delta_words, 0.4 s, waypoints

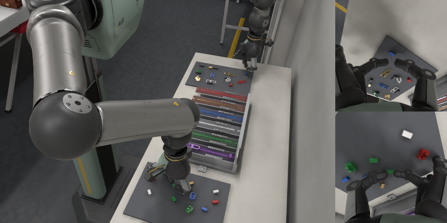R 18 746 492, -1 100 3, -65 -3 76, 10, tips 0 -16 129, 23 90 138, 0 12 131, -23 90 138. L 348 725 1076, -2 100 4, 19 4 -98, 11, tips 0 16 129, 23 -100 132, 0 -13 130, -23 -96 135. Base. Camera 761, 0 67 74, 100 0 0

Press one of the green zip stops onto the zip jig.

R right 0 close 10t500501499i500500500m500496498r500500500 L right 3 down 4 away 2 cw 25 open 15t500507500i500498498m500492500r500495496 B500500500
